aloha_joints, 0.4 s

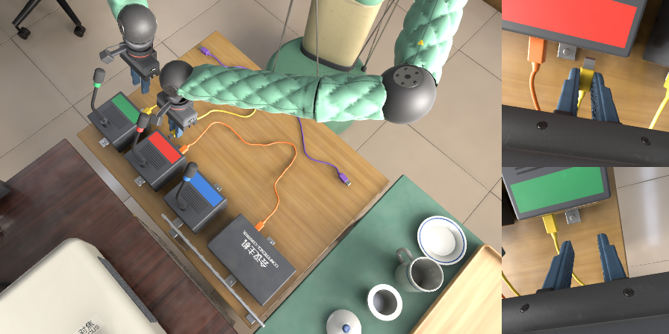R joints 99 64 -109 118 -107 74 -104, 723 -365 93, 25 -8 -97, -33 -95 0, 30. L joints 92 7 -104 88 -101 69 -114, 784 -222 48, 23 -8 -97, -33 -95 0, 15. Torso joints 574. Camera 1124 164 1017, -33 -14 -93, -45 89 2
[1.598, 0.118, -1.822, 1.533, -1.770, 1.211, -1.996, 0.14, 1.730, 1.115, -1.908, 2.052, -1.871, 1.290, -1.815, 0.27, 0.574]

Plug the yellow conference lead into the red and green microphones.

[1.595, 0.109, -1.819, 1.504, -1.765, 1.210, -2.017, 0.00, 1.730, 1.115, -1.908, 2.052, -1.871, 1.290, -1.815, 0.27, 0.574]
